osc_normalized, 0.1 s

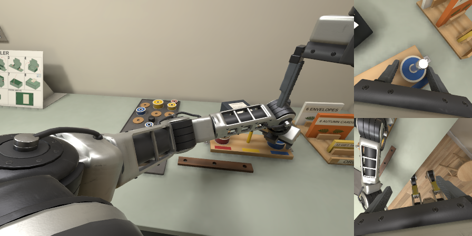R 399 64 321, 0 0 -100, 0 -100 0, 110. L 683 149 40, 58 -3 -81, -5 -100 1, 68. Base. Head 48 34. Camera 100 65 448, 56 61 -56, 74 -67 0

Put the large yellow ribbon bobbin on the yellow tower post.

[0.000, 0.000, 0.000, 0.000, 0.000, 0.000, -1.00, -0.040, 0.001, 0.081, 0.000, 0.000, 0.000, -0.24, 0.000, 0.000, 0.000, 0.000, 0.000]
